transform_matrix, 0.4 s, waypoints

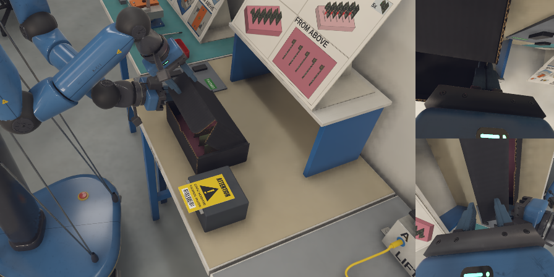R 509 -83 184, 51 14 -85, -82 -22 -53, 42. L 512 -29 102, 94 23 -24, -23 97 2, 6. Base. Camera 424 -867 794, 14 68 -72, 99 -15 4
right matrix: 0.263 -0.818 0.511 0.509 -0.965 -0.222 0.140 -0.083 -0.001 -0.530 -0.848 0.184; gripper: 0.042
left matrix: -0.242 -0.234 0.942 0.512 -0.034 0.972 0.233 -0.029 -0.970 0.024 -0.243 0.102; gripper: 0.006
base: 0.000 0.000 0.000

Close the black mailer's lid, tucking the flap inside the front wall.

right matrix: 0.264 -0.817 0.513 0.511 -0.964 -0.222 0.143 -0.082 -0.003 -0.532 -0.846 0.184
left matrix: -0.240 -0.233 0.943 0.512 -0.033 0.972 0.232 -0.030 -0.970 0.025 -0.241 0.103; gripper: 0.000
